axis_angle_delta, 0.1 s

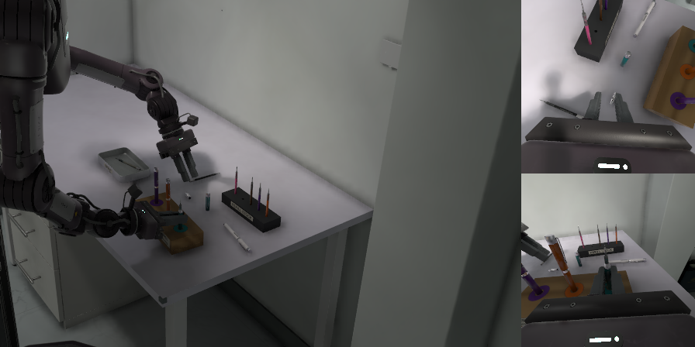R 374 30 75, 92 33 -21, 34 -94 0, 9. L 427 265 62, 33 -39 -86, -75 -66 2, 25. Base. Camera 204 -1386 998, 22 85 -48, 97 -22 6

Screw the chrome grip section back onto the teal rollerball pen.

right position: 0.0 0.1 0.0; rotation: 0.85 0.10 0.52 0.3; gripper: 0.0
left position: -0.7 0.0 -0.4; rotation: -0.33 -0.24 -0.91 17.1
base: 0.0 0.0 0.0
